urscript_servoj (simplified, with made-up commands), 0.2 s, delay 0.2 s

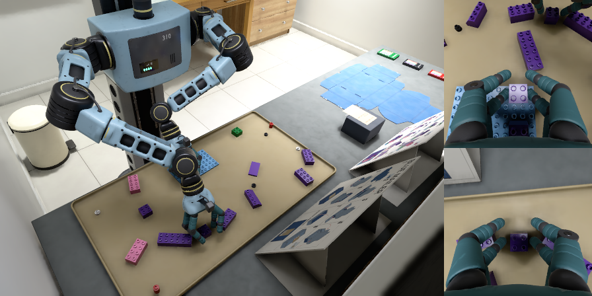R joints 98 31 -122 81 -109 47 -21, 642 -188 41, 50 -3 -87, -8 -100 -1, 40, tips 19 -28 131, 19 28 131, -19 28 131, -19 -28 131. L joints 95 -10 -116 96 -126 78 28, 440 -105 47, 63 1 -78, 1 -100 -1, 21, tips 19 19 131, 19 -18 131, -19 -20 132, -19 21 132. Torso joints 617. Base. Camera 987 -468 805, -53 48 -70, 64 77 4
right: servoj([1.7093, 0.5377, -2.1363, 1.4161, -1.9019, 0.8245, -0.3718])
right: rq_move(163)
right: set_thumb([0.019, -0.028, 0.131])
right: set_index([0.019, 0.028, 0.131])
right: set_middle([-0.019, 0.028, 0.131])
right: set_ring([-0.019, -0.028, 0.131])
left: servoj([1.6637, -0.1755, -2.0250, 1.6687, -2.1935, 1.3570, 0.4895])
left: rq_move(206)
left: set_thumb([0.019, 0.019, 0.131])
left: set_index([0.019, -0.018, 0.131])
left: set_middle([-0.019, -0.020, 0.132])
left: set_ring([-0.019, 0.021, 0.132])
set_torso([0.617])
set_base([0.000, 0.000, 0.0000])

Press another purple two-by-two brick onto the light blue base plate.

right: rq_move(162)
right: set_thumb([0.019, -0.029, 0.132])
right: set_index([0.019, 0.029, 0.131])
right: set_middle([-0.019, 0.029, 0.131])
right: set_ring([-0.019, -0.029, 0.131])
left: servoj([1.6603, -0.1821, -2.0249, 1.6608, -2.1930, 1.3571, 0.4888])
left: set_middle([-0.019, 0.016, 0.112])
left: set_ring([-0.019, -0.016, 0.111])
set_base([0.000, 0.000, 0.0001])
